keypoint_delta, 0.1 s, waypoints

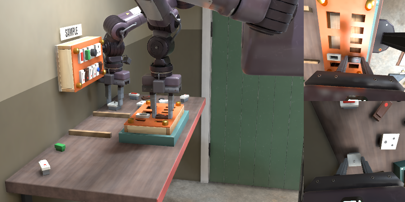R -151 402 1385, -3 100 1, 90 3 -44, 39. L 23 364 1106, 0 100 0, 97 0 -26, 39. Base. Camera 432, -1 28 96, 100 3 0

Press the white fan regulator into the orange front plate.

R500500499536500485466498519 L499503500511499498492500503 B500500500
